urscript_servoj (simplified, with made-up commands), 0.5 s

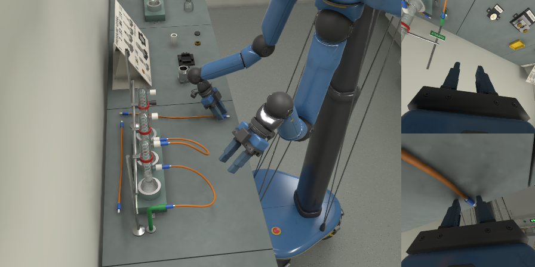R joints 0 7 65 17 -103 -151, 337 -152 821, -51 28 -81, -48 -88 1, 38. L joints 48 13 134 18 -104 -14, 442 515 1234, 65 27 -71, -38 93 0, 38. Torso joints 828. Base. Camera 643 1377 2213, -10 -71 -70, -99 12 1
right: servoj([-0.0048, 0.1243, 1.1275, 0.2925, -1.8062, -2.6438])
right: rq_move(151)
left: servoj([0.8360, 0.2270, 2.3329, 0.3200, -1.8173, -0.2519])
left: rq_move(151)
set_torso([0.828])
set_base([0.000, 0.000, 0.0000])

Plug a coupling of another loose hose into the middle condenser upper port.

right: servoj([-0.0052, 0.1196, 1.1269, 0.2923, -1.8006, -2.6451])
right: rq_move(254)
